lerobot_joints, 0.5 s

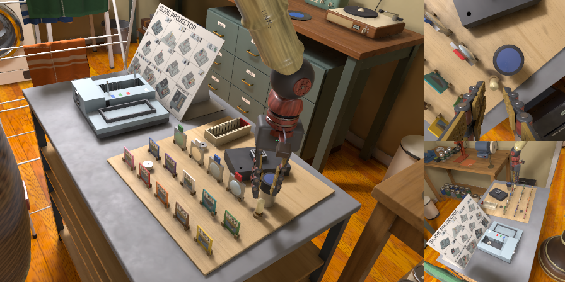R joints 11 48 24 74 0 34 -70, 686 -127 108, 0 0 -100, 86 -51 0, 30. Torso joints 396. Base. Camera 226 -590 671, 44 68 -58, 87 -48 10
{"j1.pos": 11.0, "j2.pos": 48.1, "j3.pos": 23.7, "j4.pos": 73.6, "j5.pos": -0.4, "j6.pos": 34.2, "j7.pos": -70.3, "grip.pos": 22, "t1.pos": 395.8, "forward.pos": 0.0, "left.pos": 0.0, "turn_left.pos": 0.0}

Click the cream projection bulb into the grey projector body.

{"j1.pos": 11.0, "j2.pos": 50.3, "j3.pos": 23.9, "j4.pos": 72.2, "j5.pos": 0.5, "j6.pos": 33.4, "j7.pos": -71.1, "grip.pos": 22, "t1.pos": 395.7, "forward.pos": 0.0, "left.pos": 0.1, "turn_left.pos": 0.0}
